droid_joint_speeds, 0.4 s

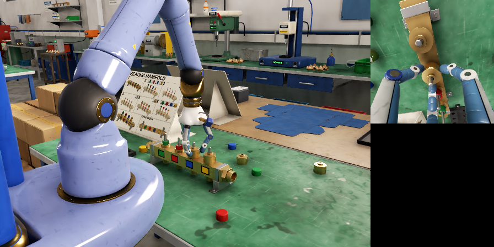R joints -9 37 9 109 -9 35 -113, 486 118 98, 0 0 -100, -72 69 0, 38, tips 0 -28 147, 23 13 147, -24 14 146. Torso joints 589. Base. Camera -257 -576 506, 68 67 -30, 69 -72 -3

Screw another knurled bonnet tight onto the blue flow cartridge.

[0.00, 0.00, 0.00, 0.00, 0.00, 0.00, 0.00, 0.86, 0.000, 0.022, -0.007, -0.026, -0.016, -0.011, 0.024, -0.015, -0.009, 0.000, 0.000, 0.000, 0.000]
